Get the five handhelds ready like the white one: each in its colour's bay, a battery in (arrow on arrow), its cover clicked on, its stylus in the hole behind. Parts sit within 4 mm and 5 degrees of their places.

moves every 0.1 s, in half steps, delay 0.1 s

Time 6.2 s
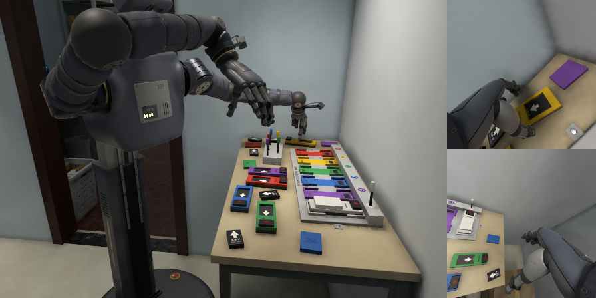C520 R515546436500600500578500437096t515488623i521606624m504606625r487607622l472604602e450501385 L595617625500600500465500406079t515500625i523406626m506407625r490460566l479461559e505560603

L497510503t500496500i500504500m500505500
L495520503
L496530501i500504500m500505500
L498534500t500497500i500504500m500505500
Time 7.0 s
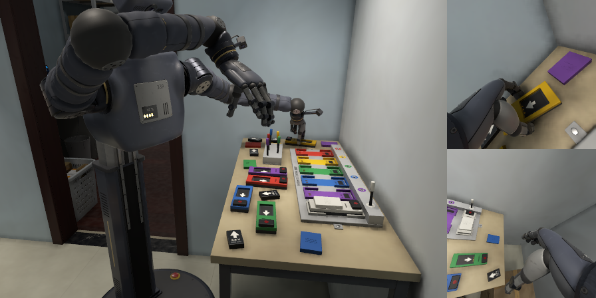C520 R515546437500600500578500437096t515488623i521606624m504606625r487607622l472604602e450501385 L594625625500600500465500406063t515493625i523414626m506416625r490460566l479461559e505563602

L500502500t500496500i500505500m501501500
Lt500496500i500505500m501499500
Lt500501500i500505500
Lt500499500i500501500m500501500
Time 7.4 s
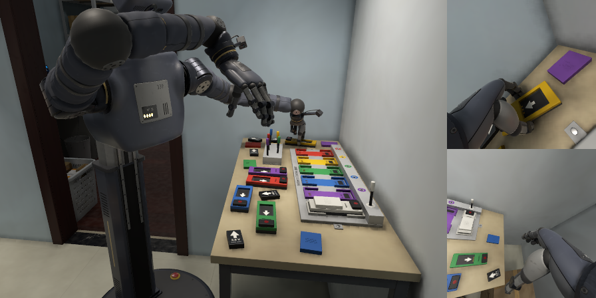C520 R515546436500600500578500437096t515488623i521606624m504606625r487607622l472604602e450501385 L594626625500600500465500406056t515490625i523420626m507419625r490460566l479461559e506563602

Lt501486499i500506499m499507499r500500498l500500499
Lt502472496i499511498m499513497r500500497l500500497
Lt503464492i499516497m499516495r500500497
Lt502466492i499517497r500500497l501500497
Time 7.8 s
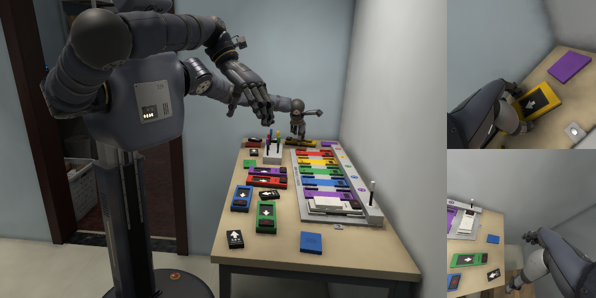C520 R515546437500600500578500437096t515488623i521606624m504606625r487607622l472604602e450501385 L595626625500600500465500406053t515489625i524421625m506420625r490460564l479461558e506563602

Lt502465491i499519496m500519495r500500497
Lr500500497l500500498
Li498519497r500500497l500500498
hold
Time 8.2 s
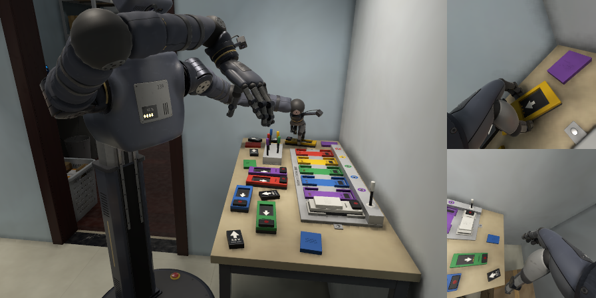C520 R515546437500600500578500437096t515488623i521606624m504606625r487607622l472604602e450501385 L595626625500600500465500406052t515488624i524421625m507421625r491460560l479460555e506563602

Lr500499497l500499498
hold
L498492500
L498482500m499518495r499499499l500499499
